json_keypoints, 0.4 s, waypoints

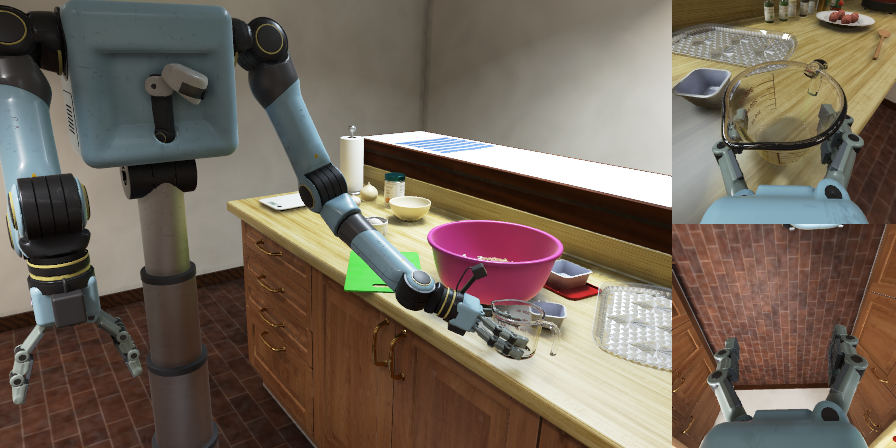R 515 -241 1100, 0 0 -100, 0 100 0, 104. L 550 550 949, 65 67 -35, 71 -70 -1, 91. Camera 1171 -272 1492, -81 50 -30, 53 85 0
{"right": {"points": [515.4, -240.6, 1219.6, 515.4, -302.7, 1099.7, 515.4, -178.7, 1099.6]}, "left": {"points": [471.2, 468.8, 990.6, 589.3, 510.6, 948.1, 509.8, 588.4, 949.5]}}

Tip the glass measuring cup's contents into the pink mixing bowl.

{"right": {"points": [515.2, -240.7, 1219.7, 515.1, -302.8, 1099.7, 515.2, -178.8, 1099.7]}, "left": {"points": [470.4, 469.1, 988.4, 585.0, 514.2, 945.8, 512.1, 585.4, 947.0]}}
